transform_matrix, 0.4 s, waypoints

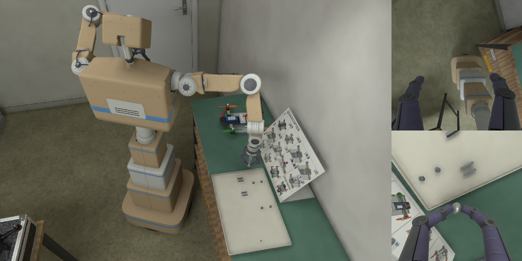R -71 -640 63, 0 -1 -100, 11 99 -1, 15, tips 0 -16 146, 0 15 147. L 383 144 280, 0 0 -100, 0 -100 0, 126, tips 0 75 146, 0 -74 147. Base. Camera -941 -568 1293, 64 17 -75, 24 -97 -1
right matrix: -0.994 0.105 -0.001 -0.071 0.105 0.994 -0.006 -0.640 0.000 -0.006 -1.000 0.063; gripper: 0.015; thumb: 0.000 -0.016 0.146; index: 0.000 0.015 0.147
left matrix: 1.000 0.000 0.000 0.383 0.000 -1.000 0.003 0.144 0.000 -0.003 -1.000 0.280; gripper: 0.126; thumb: 0.000 0.075 0.146; index: 0.000 -0.074 0.147
base: 0.000 0.000 0.000

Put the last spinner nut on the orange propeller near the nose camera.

right matrix: -0.904 -0.428 0.002 -0.005 -0.428 0.904 -0.001 -0.632 -0.002 -0.002 -1.000 0.070; gripper: 0.000; thumb: 0.000 -0.009 0.143; index: 0.000 0.003 0.142
left matrix: 1.000 0.000 -0.001 0.383 0.000 -1.000 0.002 0.144 -0.001 -0.002 -1.000 0.280
base: 0.000 0.000 0.001
